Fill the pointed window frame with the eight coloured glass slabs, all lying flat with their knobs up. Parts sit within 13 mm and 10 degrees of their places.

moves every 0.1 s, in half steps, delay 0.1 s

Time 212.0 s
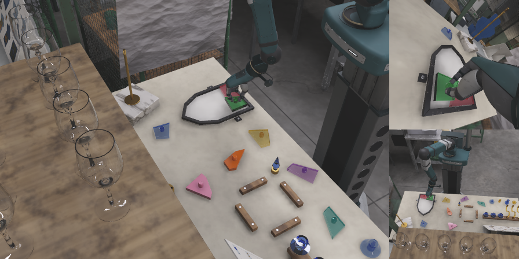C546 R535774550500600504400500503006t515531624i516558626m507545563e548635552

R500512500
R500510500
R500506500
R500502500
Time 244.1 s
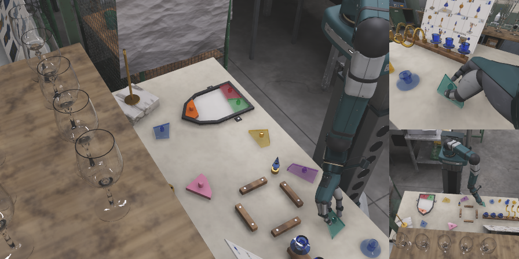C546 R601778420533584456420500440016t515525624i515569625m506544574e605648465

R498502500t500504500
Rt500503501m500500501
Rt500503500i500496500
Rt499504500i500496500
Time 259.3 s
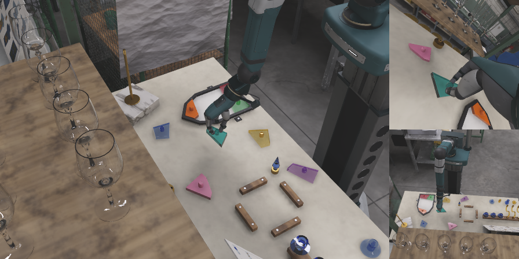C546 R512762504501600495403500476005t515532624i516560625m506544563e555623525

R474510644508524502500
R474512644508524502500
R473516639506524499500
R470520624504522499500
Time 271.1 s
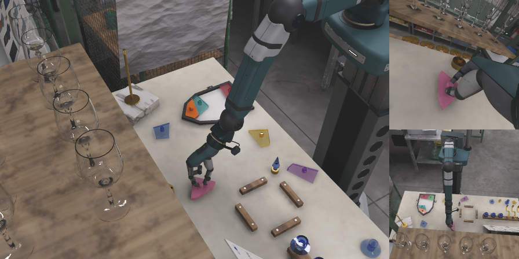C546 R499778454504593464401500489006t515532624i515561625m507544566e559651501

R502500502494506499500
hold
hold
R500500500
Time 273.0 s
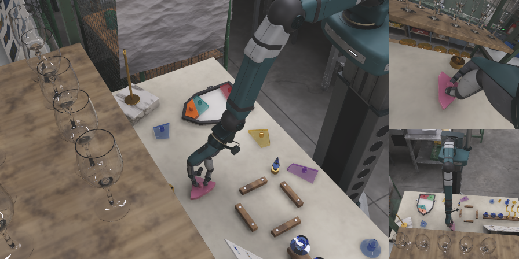C546 R499779455503592462400500491005t515532624i516560625m506544573e558652501

Rt501506499i501495499
Rt500504499i500497499m500500497
Rm500500497
Rm500500497
Rm500500497
Rt500503499
Rt500501500i500499500m500500501
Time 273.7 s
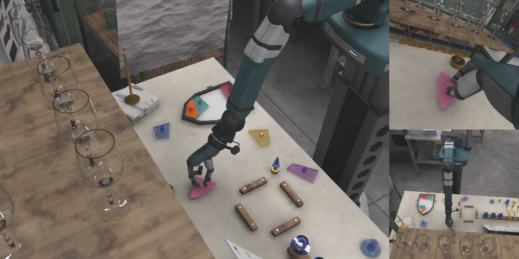C546 R499779455503592462400500491007t515531624i515561625m506544568e558652501

Rt500499500i500501500
Rt500498500i500503500
Rt500498500i500502500
hold
Rt500505500i500496500m500500505
hold
Ri500495500m500500504
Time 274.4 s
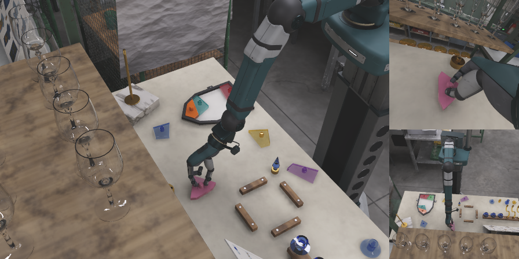C546 R499778455503592462400500491006t515531624i516561626m506544573e558652501

Rt500502499i500498499
Rt501506498i501494498m500500499
Rt501510497i502491497m500500497
Rt501507498i501493498
Rt500504499i500496499m500500497
Rm500500497
Rm500500497
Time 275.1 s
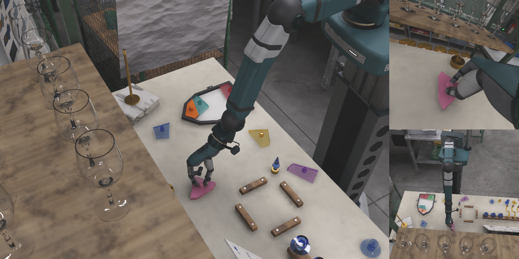C546 R499779455503592462400500491006t515532624i516560625m506544570e558652501

Rm500500497
Rt500503499i500497499
Rt500501500i500499500m500500501
Rt500499500i500501500
Rt500497500i500503500
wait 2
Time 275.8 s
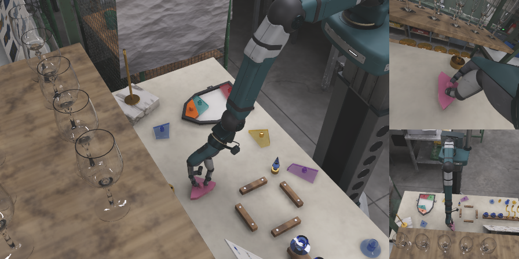C546 R499779455503592462400500491010t515529624i516563625m506544570e558652501

Rt500505500i500495500m500499505
Ri500495500
Ri500495500
Rt500502499i500497499
Rt501506498i501493497m500500498
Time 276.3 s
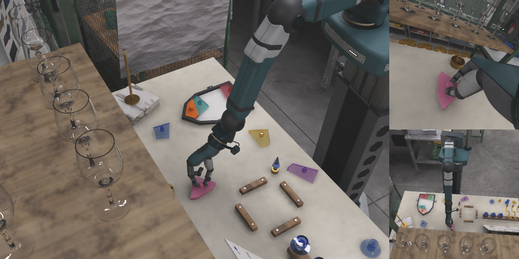C546 R499779455503592462400500491005t515531624i516560625m506543573e558652501

Rt501510497i502489496m500500497
Rt501507498i501493497m500500497
Rt501505499i501495499m500500497
R500500500t501504499i501496499m500500497
Rm500500497
Rt500504499m500500497
Rt500503499i500496499
Rt500501500i500499500m500500501
Rt500499500i500501500
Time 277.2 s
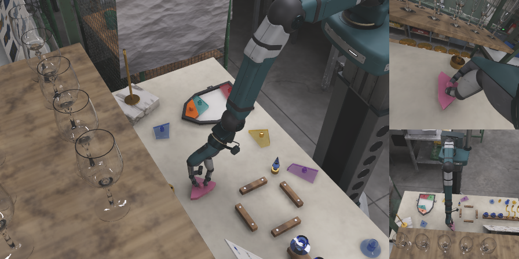C546 R499779455503592462400500491007t515530624i516561626m507543569e558652501

Rt500497500i500503500
hold
Ri500502500
Rt500505500i500495500m500500505
hold
Ri500494500
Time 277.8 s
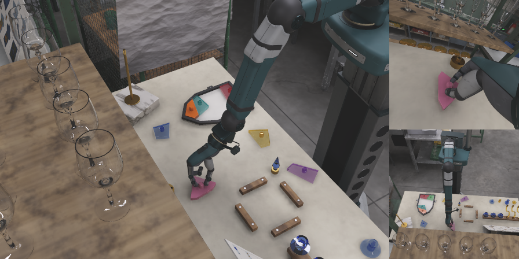C546 R499779455503592462400500491006t515531624i516561626m507543573e558652501

Rt500502500i500496499
Rt500506498i501493497m500500499
Rt501510497i502489496m500500497
Rt501511497i502489496
Rt501511497i502488496m500500497
Rm500500497
Rm500500497
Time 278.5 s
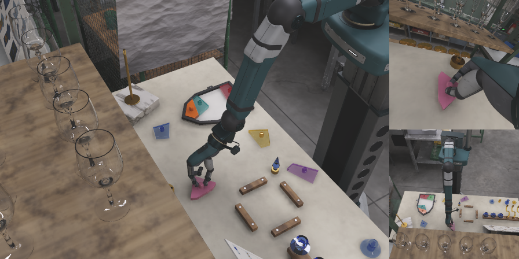C546 R499779455504592462400500491005t515532624i516559626m507544570e558652501

hold
Rm500500497
hold
R500498500
R500498500496504501500m500500497
R500496502492508500500t501509497i502490497
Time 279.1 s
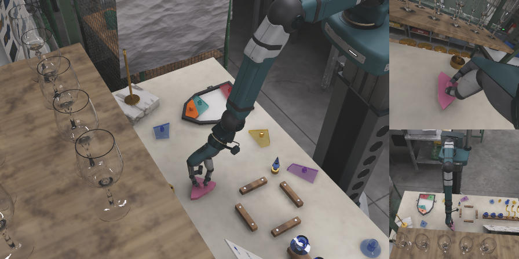C546 R499778454503592461400500492005t515532624i516559626m507544566e558652501

R501498504485514501500t500506498i501494498
R501498504478520499500t500505499i501495499
R505502505473522500500m500500501
R503502505471522502500m500500502
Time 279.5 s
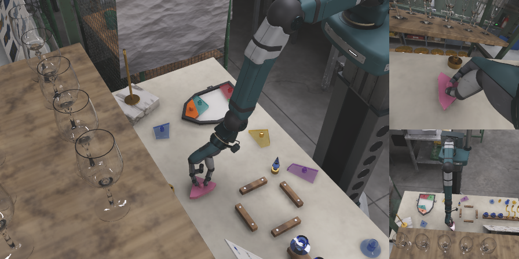C546 R500778455497585448400500505006t514531624i516560626m507544564e558653501

R501502504477516501500t501505499
R502500502485510501500
R500496500
R500490500498502502500
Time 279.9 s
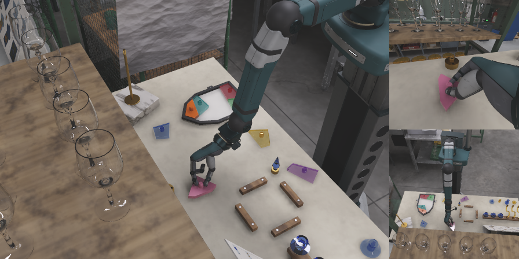C546 R500778455492579439401500513006t514531624i516560626m507544566e558656502

R500478500
R501468504
R505452524502502498500t502506499i501493498
R508440549504504499500t502507498
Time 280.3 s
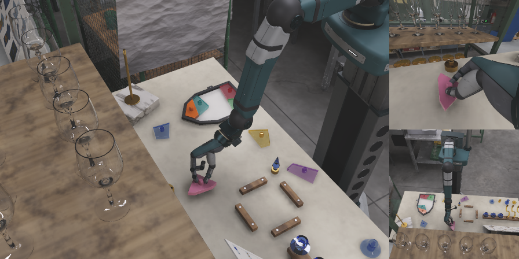C546 R500772457491579439401500514006t515531625i516560626m507544566e558649502

R512444583506508499500t502508498i501492497m500500499
R516458610509510498500t502509497i501491497m500501498
R517472627511512496500t501510497i501490496
R518482631513514497500t501511497i501489497m500501498
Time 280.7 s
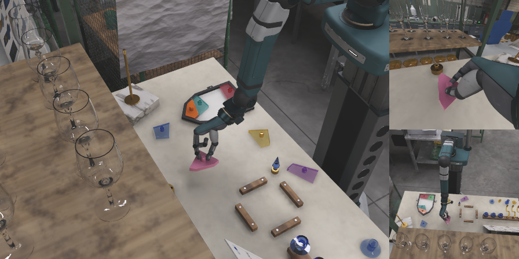C546 R503763477488582445402500521005t515532624i516559626m507545564e556635512

R519490633513514497500
R518494631511516496500
R518502631511516496500t502511497i502489496
R517508633511516496500
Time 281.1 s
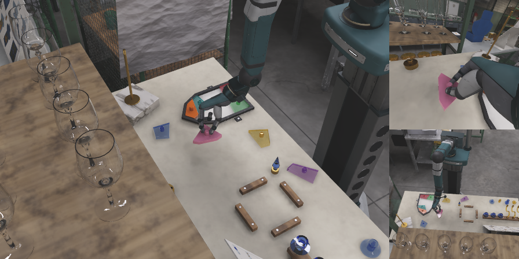C546 R507761504484587453405500531005t515532624i516559626m507545563e552630525

R517514633512518494500
R516518629512518494500
R516526614509518496500
R512530595506516499500
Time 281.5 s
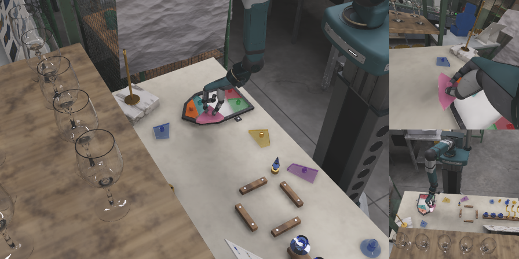C546 R510765530482590461410500543005t515532624i516559626m507545563e550631541

R508528565504512499500
R505522540502508498500
R504512519500504500500
hold
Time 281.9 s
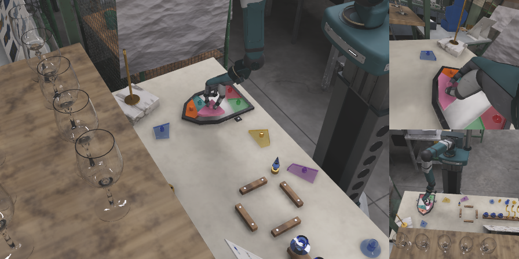C546 R511770539480591464413500548005t515532624i516559626m507545563e548635547

R501500504
hold
R500500502500500500500
hold
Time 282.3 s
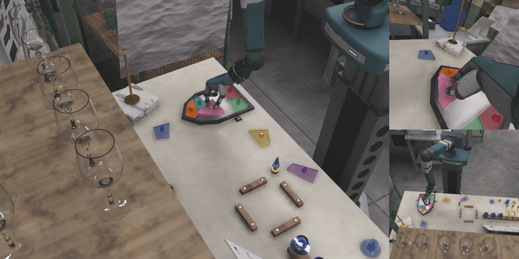C546 R511770539479591464413500549005t515532624i516559626m507545563e548636547

R500498500
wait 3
R500502500
R500506500
R498508500
R498508500
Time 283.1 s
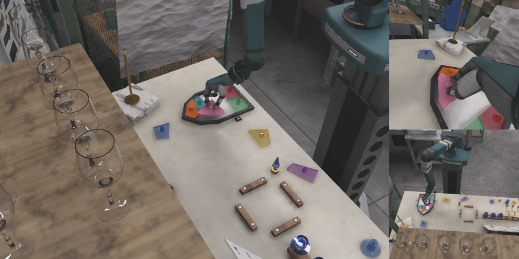C546 R511771539480591464413500549005t515532624i516559626m507545563e548637547

R498512500
R500516500
R502518500
R502516500
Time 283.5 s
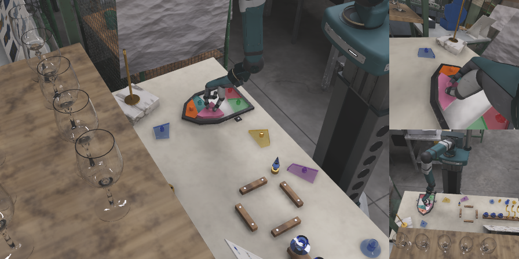C546 R511775539480591464413500549005t515532624i516559626m507545563e547640547

R500512502
R502508502
R502506502
R500504500
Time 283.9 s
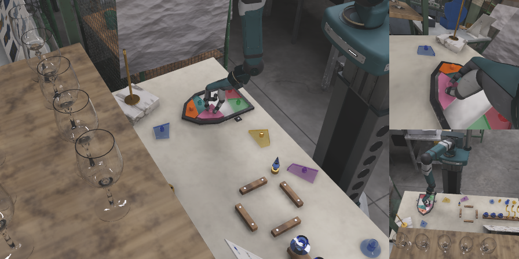C546 R511777540479591464413500549005t515532624i516559626m507545563e547642547

R498502500
R497500497
R495500497500498498500
R493500494
